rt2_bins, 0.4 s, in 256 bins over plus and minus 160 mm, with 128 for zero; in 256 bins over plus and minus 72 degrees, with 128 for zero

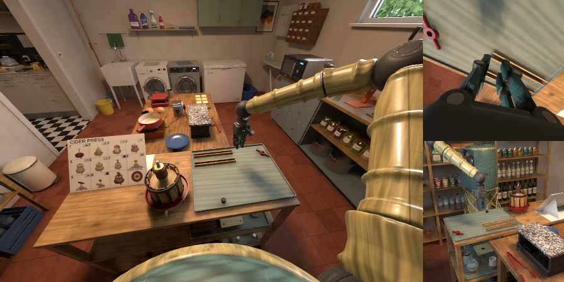R 752 -265 172, 0 0 -100, -21 98 0, 23. Base. Head -8 40. Camera 135 -13 738, 76 -11 -64, -14 -99 0

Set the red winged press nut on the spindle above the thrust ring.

0 160 52 97 128 128 150 201 128 128 128 128 128
